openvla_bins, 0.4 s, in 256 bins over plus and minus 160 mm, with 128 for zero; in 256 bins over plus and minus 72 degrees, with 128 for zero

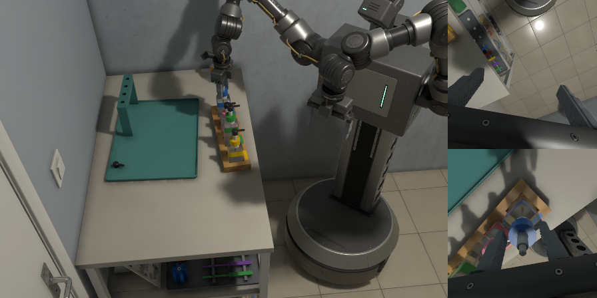R -3 -234 1856, 3 71 71, 41 -66 63, 49. L 312 -64 1402, 4 71 71, 80 40 -44, 110. Base. Camera 1289, -4 -71 -71

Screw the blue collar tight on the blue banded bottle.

127 128 128 125 68 67 114 128 128 128 128 128 128 255 128 128 128
